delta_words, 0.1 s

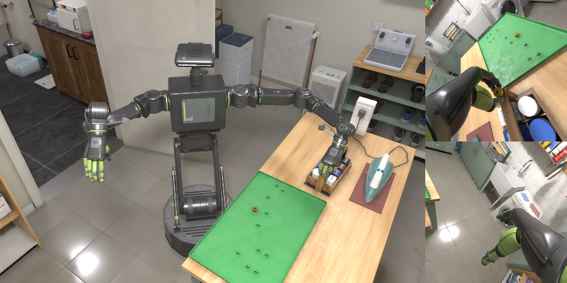R -409 906 921, 0 100 0, -4 0 -100, 96, tips 15 -12 123, 21 106 124, 4 106 125, -13 107 122, -28 104 102. L 531 1126 1130, 0 100 -2, 60 1 80, 17, tips 16 -32 124, 24 -64 125, 6 -64 125, -10 -42 56, -22 -41 51. Base. Camera 1256, 0 64 77, 100 0 0

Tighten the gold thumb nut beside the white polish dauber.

R right 0t500500500 L up 1 near 1 cw 27 close 15t499489497i498509498m500507497r500500500l500500500 B500500500
